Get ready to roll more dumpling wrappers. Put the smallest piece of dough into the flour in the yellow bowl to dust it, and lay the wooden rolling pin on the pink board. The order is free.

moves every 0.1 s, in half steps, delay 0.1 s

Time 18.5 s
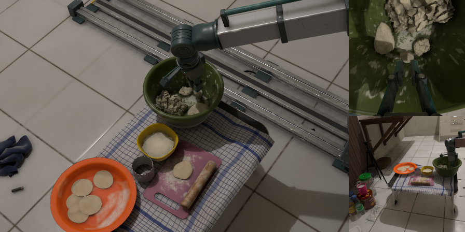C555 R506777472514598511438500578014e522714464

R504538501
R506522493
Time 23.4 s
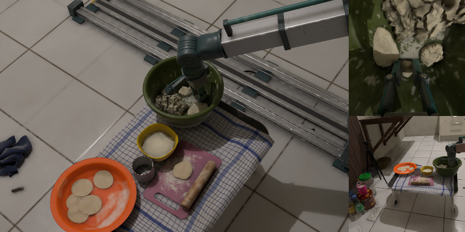C555 R508783470511599508440500580020e525718464

R492422490502500500500
R490414488504498501500
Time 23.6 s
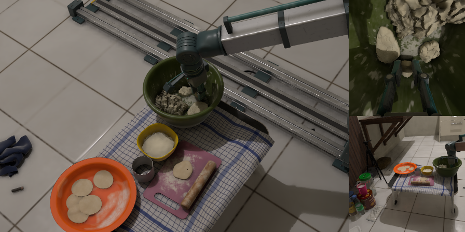C555 R507777470511599509440500580020e525713463

R489418483504498499500
R490440488504498499500
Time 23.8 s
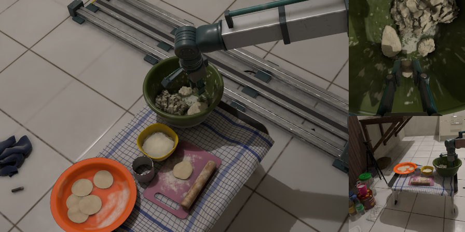C555 R506770468511599510440499580020e524707461

hold
R496488497
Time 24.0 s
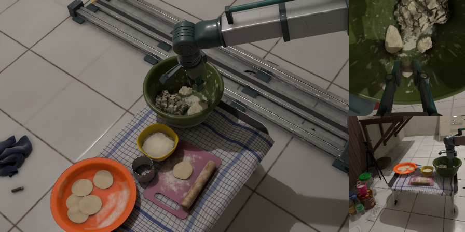C555 R506767468511599511440498580020e524705461

hold
hold
